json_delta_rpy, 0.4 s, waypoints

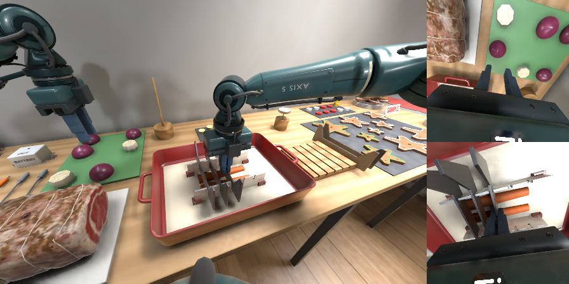R 405 -54 49, 0 1 -100, 26 -97 -1, 3. L 447 301 152, 0 0 -100, 97 24 0, 29. Base. Head -3 34. Camera 117 -5 339, 82 -5 -56, -5 -100 0

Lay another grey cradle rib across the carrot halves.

{"right": {"position": {"x": 0.0, "y": 0.0, "z": -1.0}, "rotation": {"roll": -0.1, "pitch": 0.1, "yaw": -0.1}, "grip": 0.16}, "left": {"position": {"x": 0.2, "y": 0.0, "z": -0.2}}, "base": {"forward": -0.2, "left": 0.1, "turn_left": 0.0}}
